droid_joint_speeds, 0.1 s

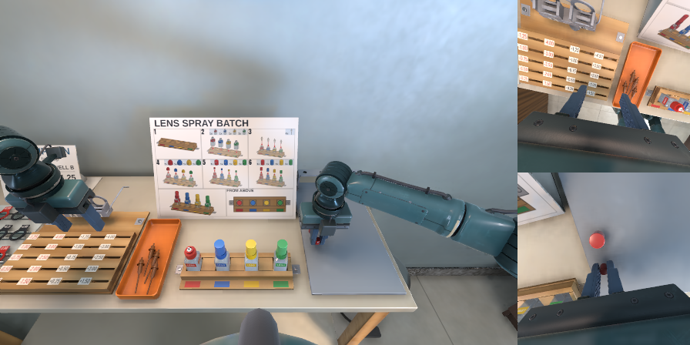R joints 61 35 -78 94 67 -87 56, 462 -154 841, -1 0 -100, 1 -100 0, 13. L joints 32 67 -26 112 71 -100 -149, 415 378 963, 10 1 -99, 2 -100 -1, 60. Torso joints 425. Base. Head 0 40. Camera 114 0 1362, 76 0 -64, 0 -100 0

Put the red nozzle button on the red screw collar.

[0.32, 0.02, 0.24, 0.26, 0.31, -0.48, 0.15, 0.93, 0.00, 0.00, 0.00, -0.01, 0.00, 0.00, 0.00, 0.45, 0.000, 0.000, 0.000, 0.00, 0.00, 0.00]
